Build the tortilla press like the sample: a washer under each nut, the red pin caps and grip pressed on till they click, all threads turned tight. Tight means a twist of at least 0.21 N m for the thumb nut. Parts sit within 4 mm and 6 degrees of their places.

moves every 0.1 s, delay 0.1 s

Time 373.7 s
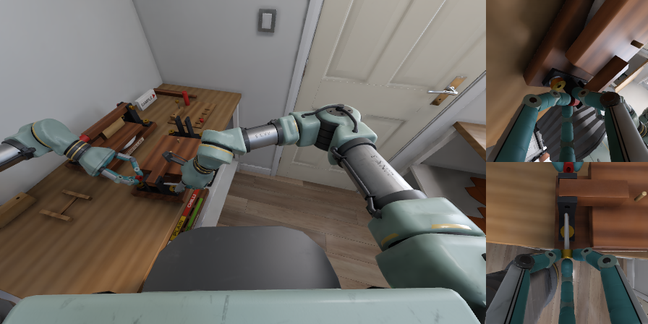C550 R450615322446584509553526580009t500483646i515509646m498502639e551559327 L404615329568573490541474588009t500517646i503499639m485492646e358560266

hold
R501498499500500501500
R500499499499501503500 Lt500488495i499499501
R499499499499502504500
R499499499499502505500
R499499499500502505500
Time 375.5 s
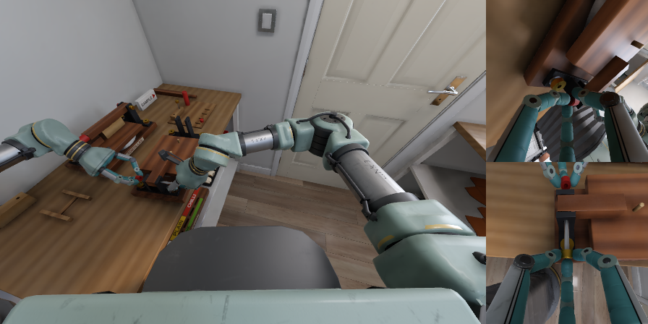C550 R444615322440580510554531578009t500483646i515509646m498502639e549564327 L404615329568573490541474588009t500517646i503498639m485492646e358560266

R493499500
R494499500
R494498500
R494498500
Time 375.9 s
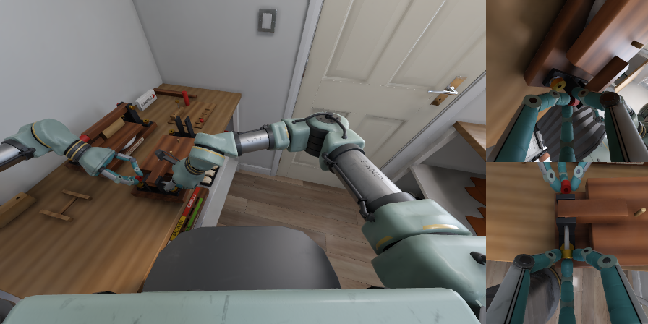C550 R441615323440580510554531578009t500483646i515509646m498502639e547564326 L404615329568572490541474588009t500517646i503498639m485492646e358560266

R493498500
R493498500
R493498500
R494498500
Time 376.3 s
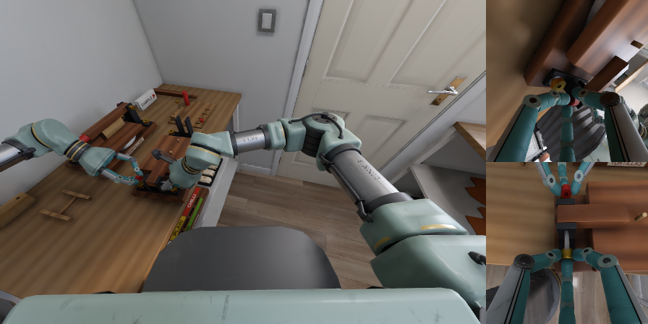C550 R439615323440580510554531578009t500483646i515509646m498502639e545564326 L404615329568573490541474588009t500517646i503498639m485492646e358560266

R494498500
R494498500
R493499500
R493499500
